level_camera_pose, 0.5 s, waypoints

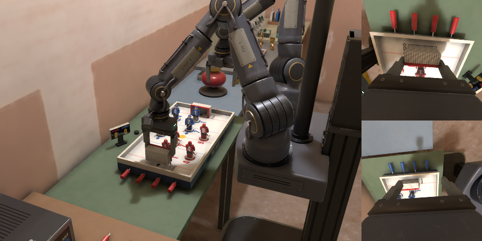R 173 563 1404, 0 100 0, 91 0 -41, 103. L -70 651 1008, 0 100 0, -91 0 41, 86. Base. Camera 746, 0 47 88, 100 0 0
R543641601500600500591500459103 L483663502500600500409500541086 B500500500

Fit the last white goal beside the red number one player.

L482665502500600500408500540076
